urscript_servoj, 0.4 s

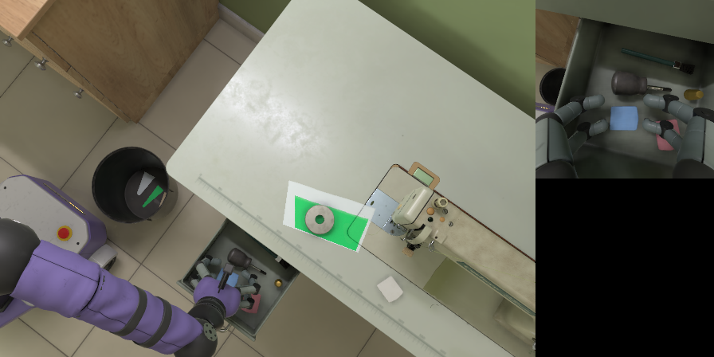R joints 68 76 -20 59 55 58 -32, 307 -589 684, 41 10 -91, 24 -97 0, 47, tips 18 -32 132, 18 31 130, -18 31 130, -18 -31 130. Torso joints 500. Camera 410 -615 1742, 10 8 -99, 59 -81 0
servoj([1.1805, 1.3251, -0.3407, 1.0357, 0.9512, 1.0189, -0.5515])
rq_move(159)
set_thumb([0.018, -0.032, 0.132])
set_index([0.018, 0.031, 0.130])
set_middle([-0.018, 0.031, 0.130])
set_ring([-0.018, -0.031, 0.130])
set_torso([0.500])

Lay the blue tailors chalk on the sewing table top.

servoj([1.1809, 1.3299, -0.3390, 1.0362, 0.9557, 1.0109, -0.5479])
rq_move(158)
set_thumb([0.018, -0.032, 0.131])
set_index([0.018, 0.032, 0.131])
set_middle([-0.018, 0.032, 0.131])
set_ring([-0.018, -0.032, 0.131])
